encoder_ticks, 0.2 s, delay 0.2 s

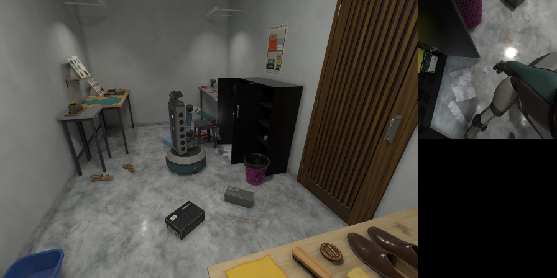R joints 21 -3 131 32 116, 470 -133 435, 68 32 -66, -37 -63 -68, 96, tips 15 -36 107, 21 129 108, 4 130 109. Torso joints 7. Base. Camera -953 -2169 1460, 48 78 -41, 85 -52 0
2288,2012,3535,2413,3364,96,15,-36,107,21,129,108,4,130,109,7,0,0,2048

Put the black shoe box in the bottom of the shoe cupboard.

2257,2023,3494,2531,3049,96,15,-36,107,21,129,108,4,129,109,7,0,0,2048
